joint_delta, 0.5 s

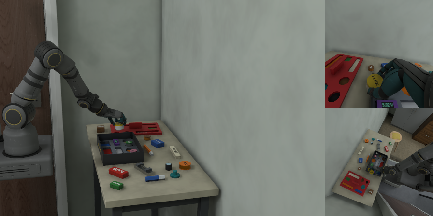R joints 19 24 50 130 53 -33 -7, 482 204 94, 28 48 -83, 91 -41 8, 24, tips 13 14 104, 13 63 105, 5 37 54. Torso joints 510. Base. Camera 222 -1632 703, 24 93 -28, 97 -24 1

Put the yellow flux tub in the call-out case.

R422626440438550322523485t501511498i501489498m500501499
